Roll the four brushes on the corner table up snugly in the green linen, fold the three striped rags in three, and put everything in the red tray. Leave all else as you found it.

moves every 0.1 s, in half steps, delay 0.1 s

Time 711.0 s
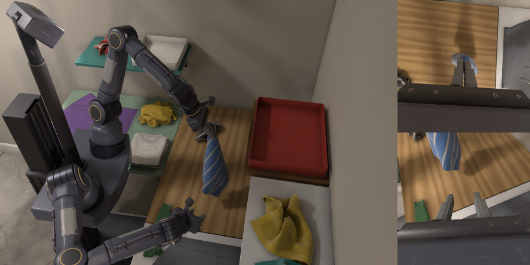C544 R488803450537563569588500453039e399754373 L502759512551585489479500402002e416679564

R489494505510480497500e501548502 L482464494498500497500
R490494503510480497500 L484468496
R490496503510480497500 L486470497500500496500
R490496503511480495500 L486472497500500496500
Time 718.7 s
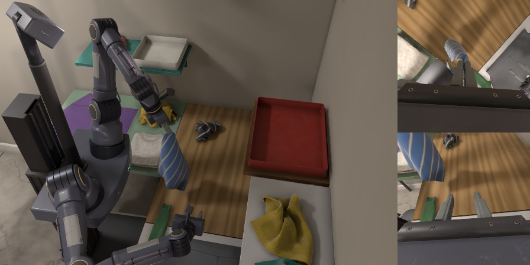C544 R485802451518550585598500479039e401770375 L459757515534594502544486411002e397677575

hold
hold
L499500503
hold
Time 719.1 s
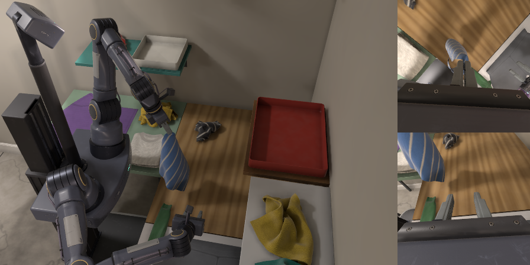C544 R485802451518550585598500479039e401770375 L460757515534594502544486411002e397677575

hold
hold
hold
hold
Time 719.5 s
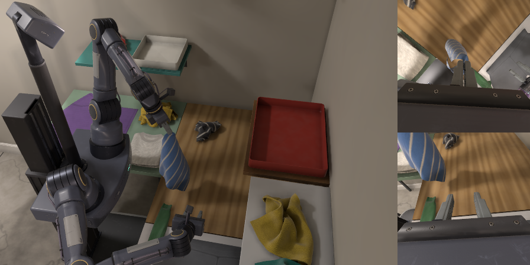C544 R485802451518550585598500479039e401770375 L460757515534594502544486411002e397677575

hold
hold
hold
hold
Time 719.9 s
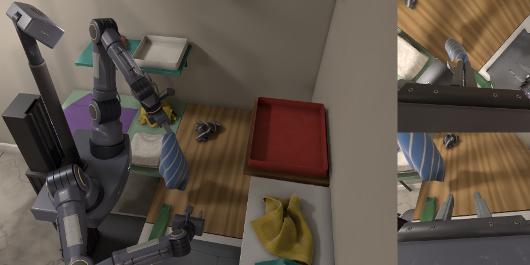C544 R485802451518550585598500479039e401770375 L460757515534594502544486411002e397677575

hold
hold
hold
hold
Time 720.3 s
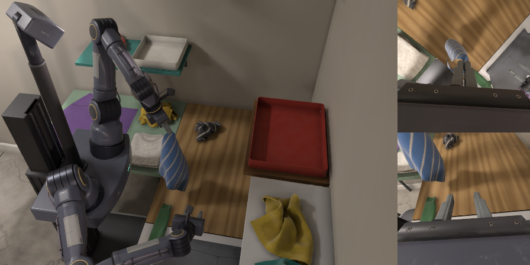C544 R485802451518550585598500479039e401770375 L460757515534594502544486411002e397677575

hold
hold
hold
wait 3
L508504502
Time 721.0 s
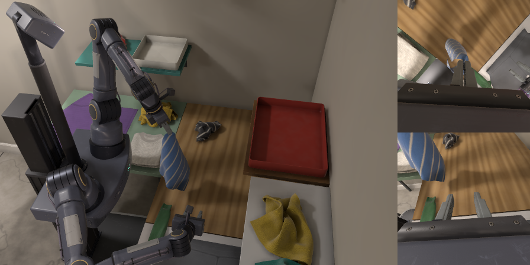C544 R485802451518550585598500479039e401770375 L460757515534594502544486411002e397677575

L520512502499498498500
L528518500
L531520500501500497500
L533518501
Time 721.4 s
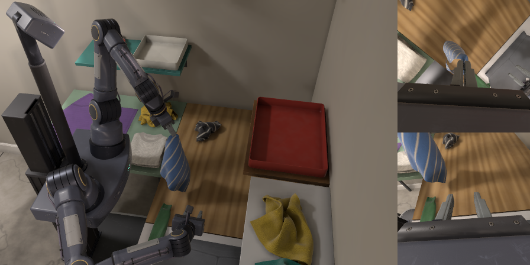C544 R485802451518550585598500479039e401770375 L464760515535594502545485412002e399676573

L532518499
R498498501498500501500 L535520500498500497500
R499498498496502500500 L538520501
R499498498494502501500 L538520501498500497500
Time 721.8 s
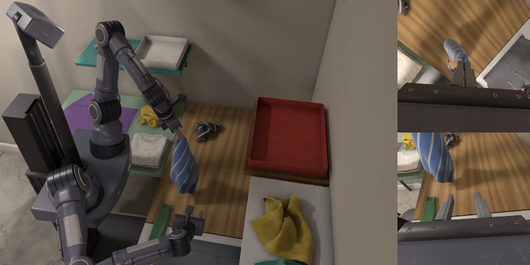C544 R485802451518551584598500479039e401770375 L472764515536593502544484412002e404676569

R499498498494502501500 L538518501498500497500
R501498497494502501500 L539520499
R501498497494502501500 L540520501498500497500
R502498499494502501500 L542522500
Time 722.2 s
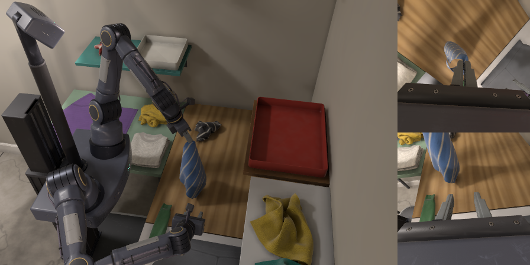C544 R486802450519555581597500477039e401767374 L481769514538593501544483412002e410677564

R502498499494502501500 L539522499
R503500501491504501500 L538526501499502498500
R503500501489506502500 L538528501498502497500
R503500501489506505500 L536530502
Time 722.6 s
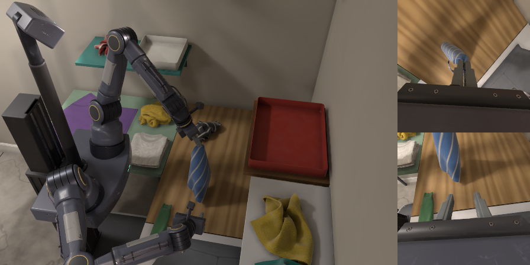C544 R486802450520560578597500475039e402763374 L490774514539592500543482411002e417679560

R503500501486506504500 L538530501
R503502501486506504500 L538532501501502497500
R503502501487506506497 L535534500
R504502500488506503500 L533536501498502497500
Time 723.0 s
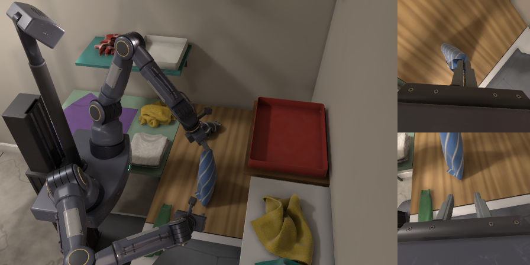C544 R487802449522567571596500470039e404756375 L498781514540591499541481411002e424682556

R504502500488506503500 L536538502
R504504500487506506500 L535538500499502498500
R505504501487506506500e518474510 L535536500499502498500
R505504501486506504500 L533534501
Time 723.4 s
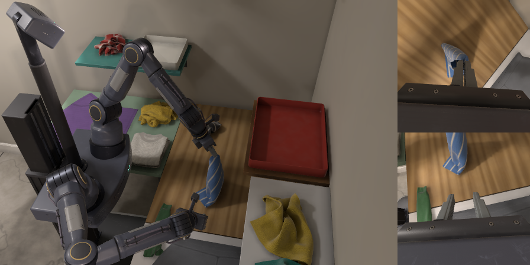C544 R489803449522574563594501466036e406750376 L506790513541591498540480411002e432686551

R505502501486506504500 L533534501499502498500
R504502500489508505500 L532534499
R504502500489508505497 L532534502499502498500
R505502501489508505500 L531534500499504498500
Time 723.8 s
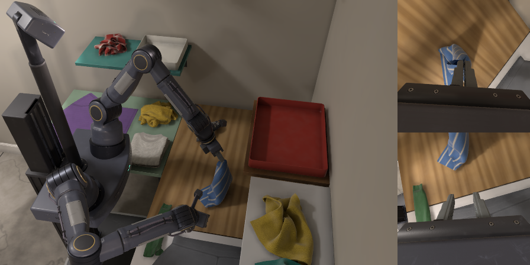C544 R490804449523580555592500461036e409744378 L514797513542591497539479410002e440691548

R505502501489508505500 L531534500499504498500
R507502500489508505500 L531532500
R507502500488508507500 L531532500499502498500
R507502503488506507500 L529534501501504497500
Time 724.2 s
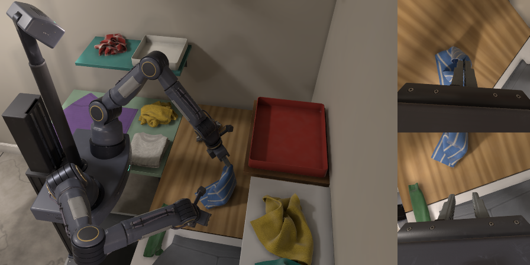C544 R492805449523585547590500456033e412738381 L521805513543590496537478410002e446697547

R507502503489506505500e522488517 L529534501
R505502501489508505497 L529534501499502498500
R505502501489508505500 L529532501499504498500
R507502503487508506500 L528532500
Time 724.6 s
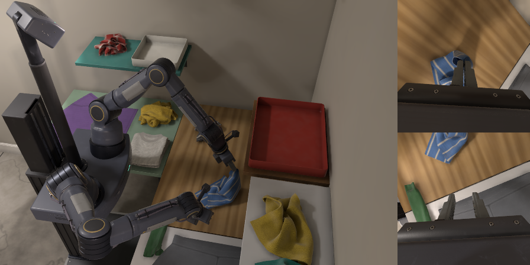C544 R494806449521590538587500451033e417734385 L528813513543590495534478409002e452704545

R507502503488508507500 L529532501499504498500
R507502503490506506500 L531532500
R505502504491506505500 L529532501500504500500
R504502502491506505500 L529532498500504500500
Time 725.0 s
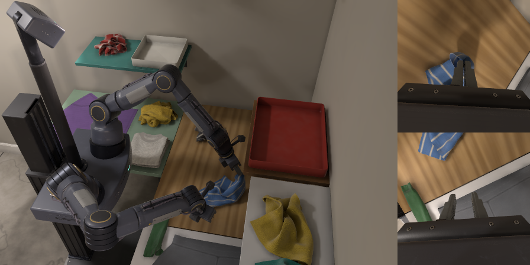C544 R495807449519594530584500447030e421731389 L534820513544590493532478408002e458712545

R503502505493504504500 L529530498500504500500
R504504507493504504500 L529530498500504500500
R503506505491504505500 L529530501499504498500
R503504505491504505500 L526530501499504498500
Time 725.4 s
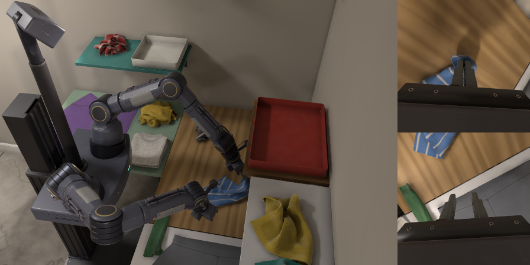C544 R497808450516596524582500443030e424729393 L541827512543590492529478407002e463721546

R503502505491504505500 L525526499
R503502505491506505500 L522524498500504500500
R503502505493506504500 L519520500
L511512503
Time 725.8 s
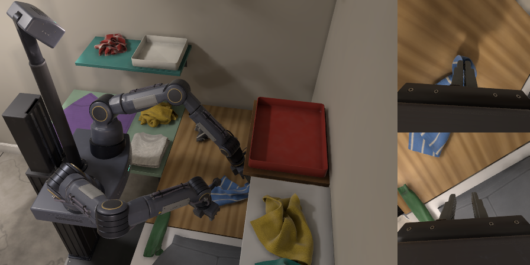C544 R498809451513598518580500440030e428728397 L547833512543590491526478406002e467730547

R498498501498500501500
hold
hold
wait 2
R490502515497490495500
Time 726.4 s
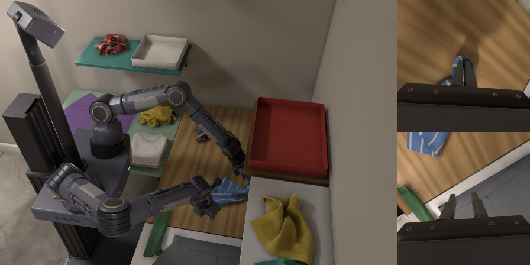C544 R498809451512598516580500440030e429728398 L548834512543590491526478406002e468733547

R482508532492480491500
R475510543490478487500e507494512
R472510547490478487500
R470512551491478489500
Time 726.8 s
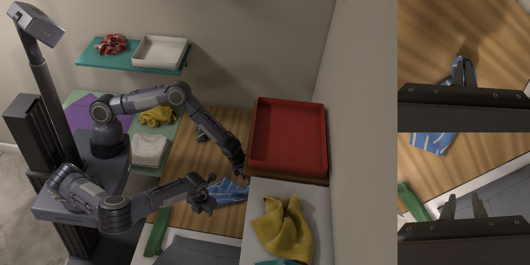C544 R495811457516598514586493449030e430726400 L548834512543590491526478406002e467733547

R469514554491476489500
R470514555491476489500
R472514554491476489500
R476514552491478489500e523502530
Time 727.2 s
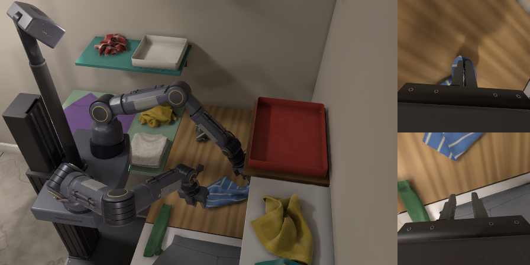C544 R489814468522597510592482466030e433724405 L548834512543590491526478406002e467733547

R482516551490480487500e527506533 L497498499
R487514548490488487500
R490514548492498486500
R492516549492502486500
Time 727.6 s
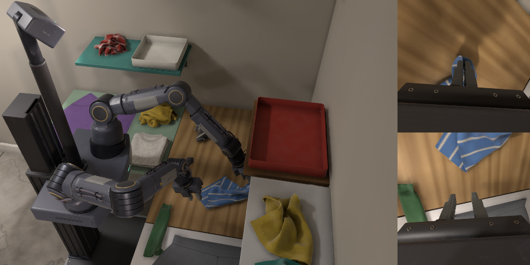C544 R485817478530595507594472480030e438724412 L548834512543590491526478406002e467733547

R494518548492502486500
R495518550492502486500
R497518549492504486500
R497518549491504485500
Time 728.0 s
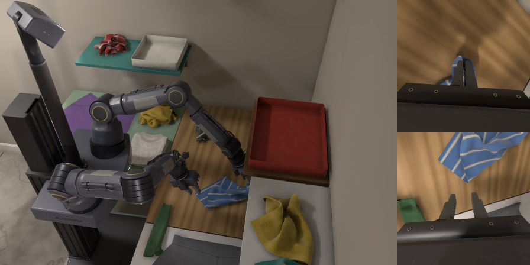C544 R484821489539592501590462481030e444725425 L548834512543590491526478406002e467733547

R496518547491502485500e527526563
R496516544492502486500
R498514539492502486500
R498514536491502485500
